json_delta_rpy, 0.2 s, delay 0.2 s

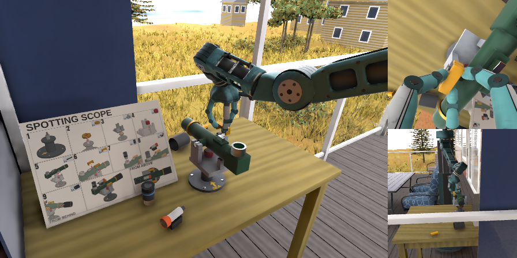R 623 69 214, -2 -3 -100, -1 100 -3, 27, tips 0 -17 155, 21 12 153, -21 12 153. Base. Camera 41 572 589, 74 -49 -46, -54 -84 4

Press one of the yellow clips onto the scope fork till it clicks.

{"arm": {"grip": 0.08}}
